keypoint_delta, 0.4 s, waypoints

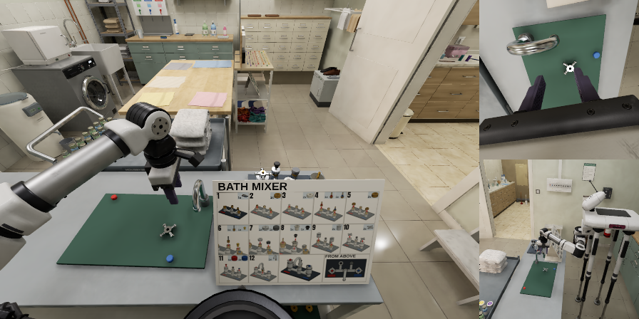R -180 412 331, 0 100 1, 8 1 -100, 49. Base. Camera 1461, 0 66 75, 100 0 0

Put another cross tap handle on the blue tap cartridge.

R447575473507501499494500498 B500500500
